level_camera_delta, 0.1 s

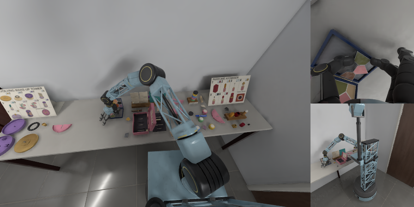R -429 889 557, -16 99 -4, -71 -15 -68, 41, tips 0 -33 158, 30 105 171, 0 31 160, -30 106 171. Base. Camera 1704, 0 78 63, 100 0 0

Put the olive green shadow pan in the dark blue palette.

R500500500500500500501t500499500i500501499r500500500 B500500500
